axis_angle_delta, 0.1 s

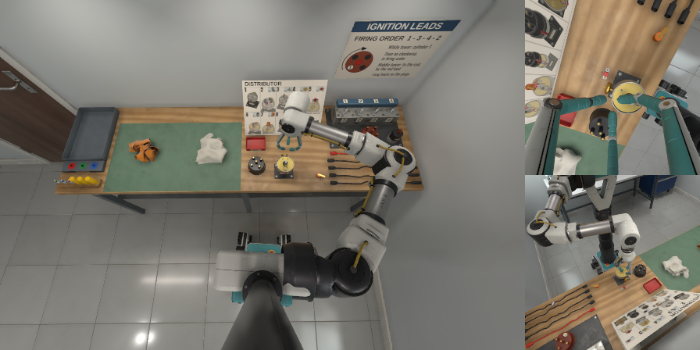R 548 -86 987, -2 1 -100, -100 7 2, 23, tips 0 -18 199, 15 8 198, -16 9 199. Base. Camera 39 -4 1923, 36 3 -93, 6 -100 0

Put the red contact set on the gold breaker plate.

position: 4.9 -1.0 -2.8; rotation: 0.02 0.34 -0.94 24.3; gripper: 2.6; thumb: 0.0 -0.1 0.1; index: 0.2 0.2 0.1; middle: -0.2 0.1 0.1
base: 0.0 0.0 0.0
